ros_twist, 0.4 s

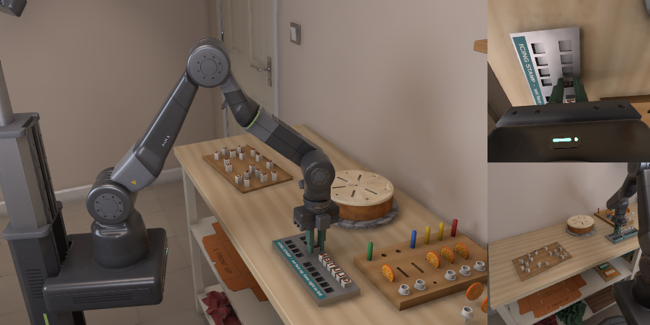R 580 -80 35, 0 0 -100, 96 29 0, 19. Base. Camera 340 -1179 802, 5 91 -42, 100 -7 -4

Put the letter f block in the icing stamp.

twist: {linear: {x: 0.001, y: 0.002, z: 0.018}, angular: {x: 0.00, y: 0.00, z: 0.00}}
gripper: {position: 0.034}
cmd_vel: {linear: {x: 0.000, y: 0.000}, angular: {z: 0.000}}
